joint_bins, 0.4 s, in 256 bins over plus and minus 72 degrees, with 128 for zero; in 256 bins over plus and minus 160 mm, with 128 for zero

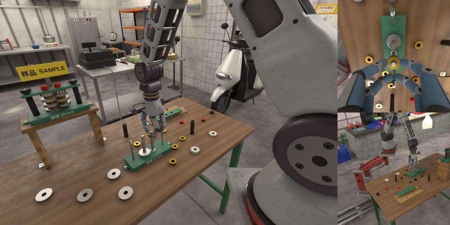R joints 45 33 118 -1 30 4, 594 -339 115, -1 0 -100, 68 -74 -1, 24, tips 19 -20 147, 18 21 146, -18 8 143, -18 -8 143. Torso joints 460. Base. Camera 501 223 516, 5 -87 -49, -100 -5 -2

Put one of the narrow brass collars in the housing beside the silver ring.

128 139 128 128 117 128 18 128 128 128 128 127 128 128 128 128 128 128 128 128 128 128 128
